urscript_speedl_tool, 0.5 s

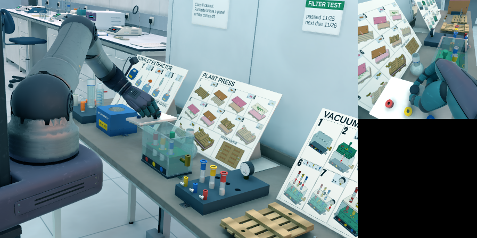R -58 427 1447, 49 77 41, 65 0 -76, 8, tips 13 29 124, 16 60 125, 7 44 64, -10 41 57, -21 41 52. Base. Camera 1340, 2 29 96, 100 -7 0

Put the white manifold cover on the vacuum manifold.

speedl(in_tool([0.039, 0.076, -0.085, 0.41, -0.01, -0.54]), a=5)
rq_move(255)
set_thumb([0.000, 0.000, 0.000])
set_index([0.000, 0.000, 0.000])
set_middle([0.000, 0.000, 0.000])
set_ring([0.001, 0.003, -0.002])
set_little([0.000, 0.000, 0.000])
set_base([0.000, 0.000, 0.000])
